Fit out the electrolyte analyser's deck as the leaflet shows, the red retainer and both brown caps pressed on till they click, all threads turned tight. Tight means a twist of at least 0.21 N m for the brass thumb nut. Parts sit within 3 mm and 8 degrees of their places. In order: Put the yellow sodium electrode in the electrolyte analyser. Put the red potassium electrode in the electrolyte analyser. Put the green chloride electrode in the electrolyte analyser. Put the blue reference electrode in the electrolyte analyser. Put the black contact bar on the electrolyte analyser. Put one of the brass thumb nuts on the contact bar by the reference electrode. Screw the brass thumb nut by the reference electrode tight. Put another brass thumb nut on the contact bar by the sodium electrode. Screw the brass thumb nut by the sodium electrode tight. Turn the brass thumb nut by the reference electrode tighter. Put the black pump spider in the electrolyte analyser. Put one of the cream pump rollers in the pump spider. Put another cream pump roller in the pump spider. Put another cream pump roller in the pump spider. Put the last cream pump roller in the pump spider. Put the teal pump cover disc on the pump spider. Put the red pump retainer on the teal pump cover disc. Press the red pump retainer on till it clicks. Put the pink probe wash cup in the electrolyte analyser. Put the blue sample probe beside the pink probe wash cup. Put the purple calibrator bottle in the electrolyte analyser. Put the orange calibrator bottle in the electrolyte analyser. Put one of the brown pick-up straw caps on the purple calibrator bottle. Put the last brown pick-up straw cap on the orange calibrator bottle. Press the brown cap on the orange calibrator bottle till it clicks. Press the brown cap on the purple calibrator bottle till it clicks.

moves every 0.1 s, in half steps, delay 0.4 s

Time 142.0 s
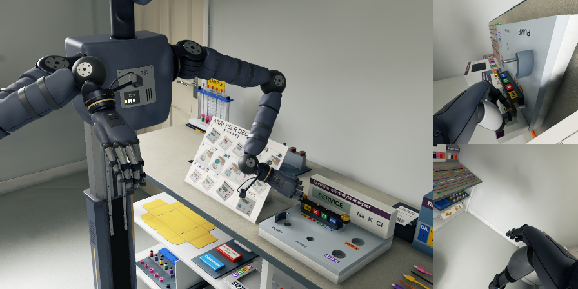C523 R456606468500600500566500424096t515488623i521606624m504606625r487607622l472604602e367592475 L580694606568555548443499582001t517464623i516440624m507455565r490458558l478459552e555603649

L520494510502464496500t497517501i499485500m499500506r500502506l500501503
L513498500501454498500t498513501m499500506l501503504
L507500495500450500500t499503501i499499500m500500506l500501504
L505500494500450500500t500498500m500501505r500500502l501501504e505518451
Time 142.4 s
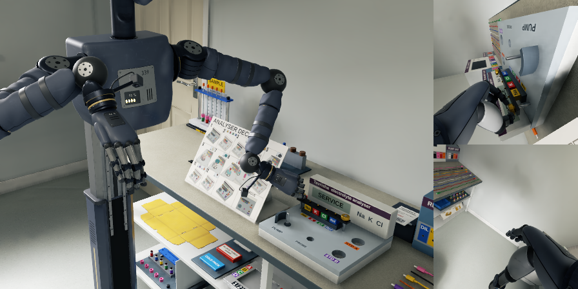C523 R456606468500600500566500425096t515488623i521606624m504606625r487607622l472604602e367592475 L581692607566554551439500579011t518470623i516434625m507455564r490458557l478458552e555602650

L505498494500450500500r500500502
L507498495500450500500r500500502
L505500498500450500500i500501500r500500502l500500501
L505500498500450500500
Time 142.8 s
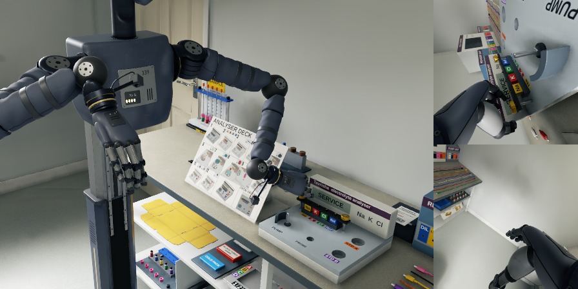C523 R456606468500600500566500425096t515488623i521606624m504606625r487607622l472604602e367592475 L584692609546554570417500555030t515484625i515422625m506456572r490460563l478461557e555606643

L508500497500450500500
L508500497500450500500
L507500499500450500500
L508500502500452500500e494510463
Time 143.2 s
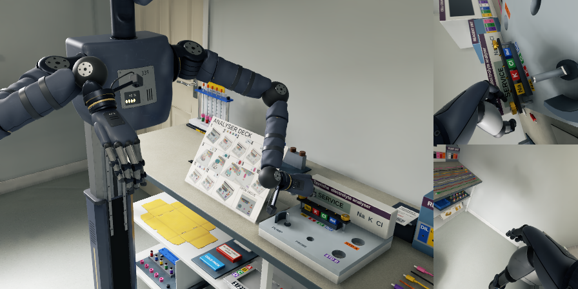C523 R456606468500600500566500424096t515488623i521606624m504606625r487607622l472604602e367592475 L584691608518554582402500521026t515482624i515424625m506457574r490460565l479461559e555610634

L507500504501462498500
L504498500501474498500
L502500501500486500500
hold
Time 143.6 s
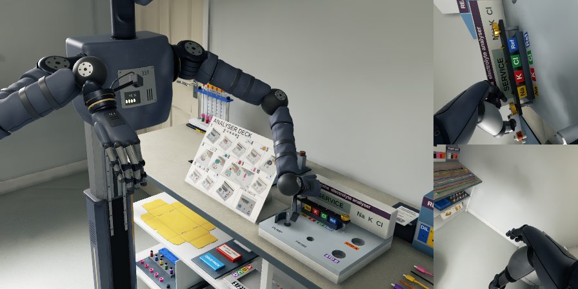C523 R456606468500600500566500424096t515488623i521606624m504606625r487607622l472604602e367592475 L584692608486554583401500484026t515482624i515424625m506457574r490460566l479461559e554614627

hold
hold
L497502496t500496500i500505500
L494506495
